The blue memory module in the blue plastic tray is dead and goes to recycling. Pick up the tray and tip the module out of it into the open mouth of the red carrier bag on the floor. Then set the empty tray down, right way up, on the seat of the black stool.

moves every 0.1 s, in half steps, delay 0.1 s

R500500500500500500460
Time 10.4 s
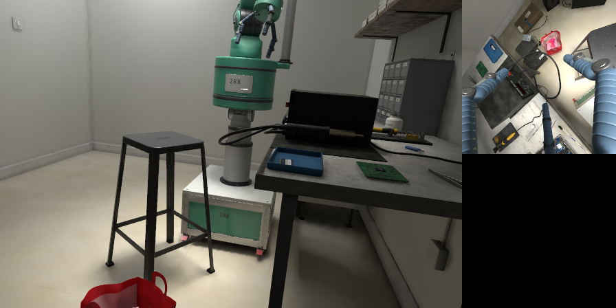C514 R520473537478585452406494532128e524311652

R505500487500500500460
R512504464499502498460
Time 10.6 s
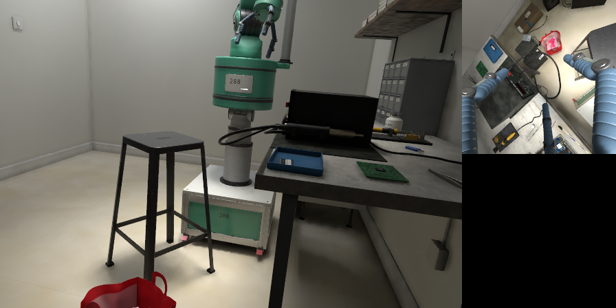C514 R520473537478585452406494532128e524311652

R520508436497504497500
R527510413493506494500
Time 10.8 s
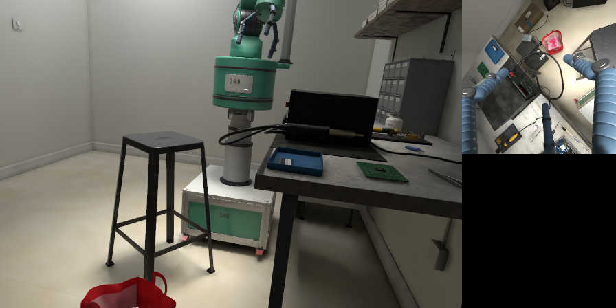C514 R522474532478585452406495534124e524312649

R532512400492508492460
R534512395492508492460
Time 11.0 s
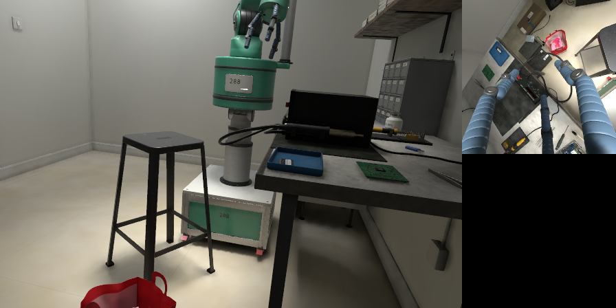C514 R525475522479584451407498536088e526314642

R534512395490508493460
R532512396490508491460
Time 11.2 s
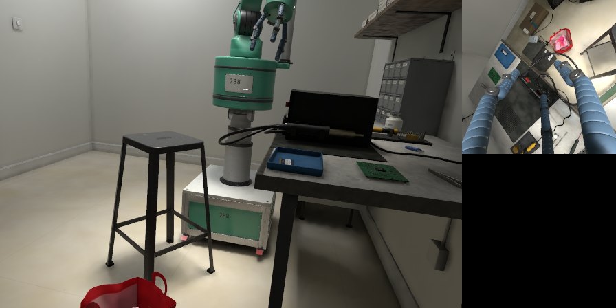C514 R529476510479584450408501539088e528318633

R532514396490508491460
R532516396490510491460
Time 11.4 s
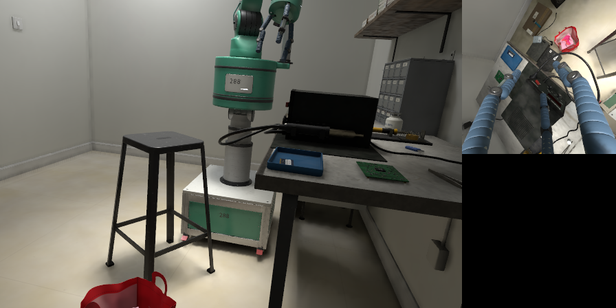C514 R532478499480583448410505542072e530322625

R532518396490510491460
R531520397490508491471
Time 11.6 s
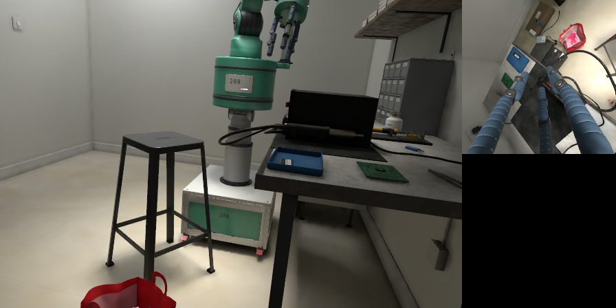C514 R536480487480582446412509546048e532327617

R529522397490508491500
R529524397490508491500
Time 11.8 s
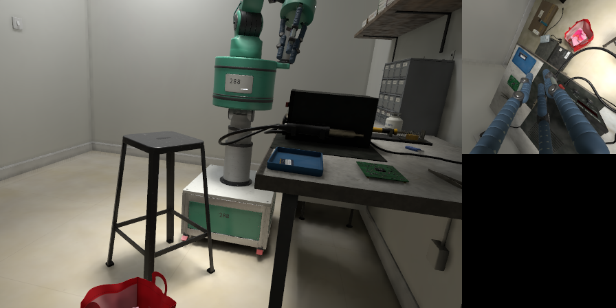C514 R539483476481581445413513548019e534333609

R529528397490508491500
R529532397490510491500
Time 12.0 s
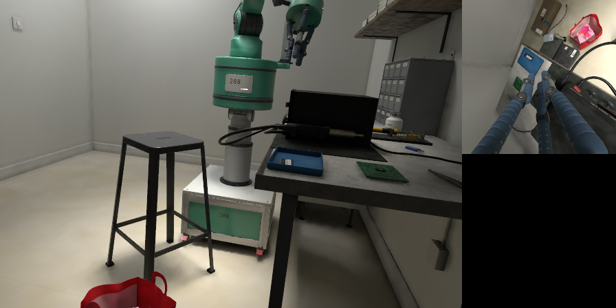C514 R542486465481580443416516551019e536339602

R528536400490510491500
R524542402490508491500
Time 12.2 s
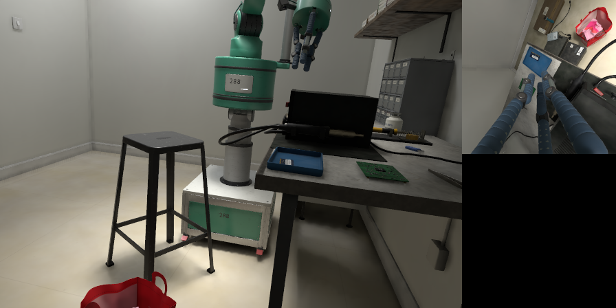C514 R545490454481579442418520554019e538347594

R521548405490508493500
R520554408490508491500
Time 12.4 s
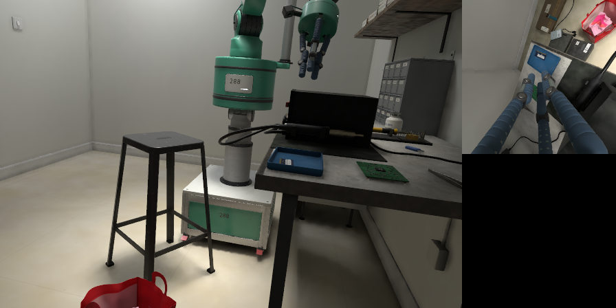C514 R548495444481578440421524556019e540355587

R518564413490508491500
R512570418488508492500
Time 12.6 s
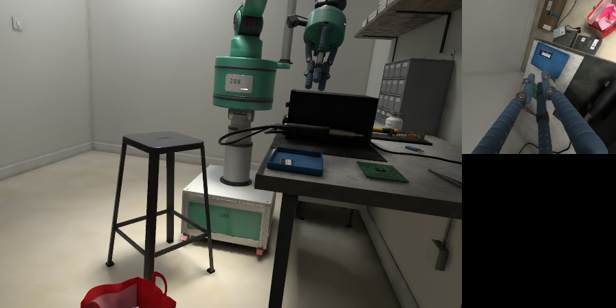C514 R550501434482577439424528558019e542364580

R508578431491506495500
R502580445
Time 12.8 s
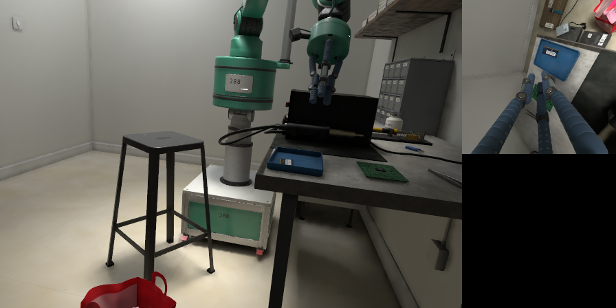C514 R551510425481575437426532560019e543375574

R498564461
R498548477497500499500
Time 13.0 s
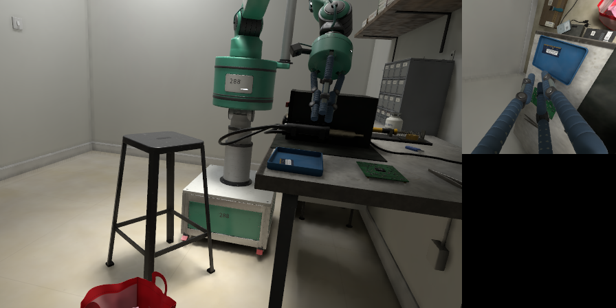C514 R551518420481575437427532560019e544386569

R499526487
R498510496497500499500
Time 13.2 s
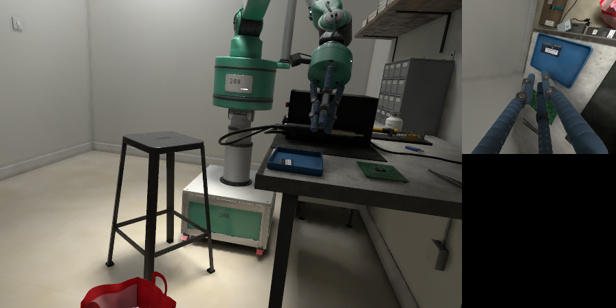C514 R551523418481575437427532560019e544392567

hold
hold
